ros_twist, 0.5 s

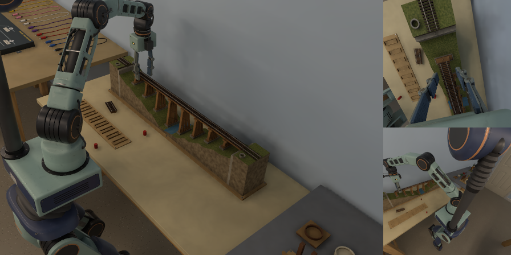R 550 301 173, 0 0 -100, 100 0 0, 53. Base. Camera -370 -1013 1112, 54 58 -61, 76 -65 6

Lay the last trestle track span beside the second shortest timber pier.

twist: {linear: {x: -0.116, y: 0.014, z: 0.048}, angular: {x: -0.01, y: 0.00, z: -0.11}}
gripper: {position: 0.053}
cmd_vel: {linear: {x: 0.000, y: 0.000}, angular: {z: 0.000}}
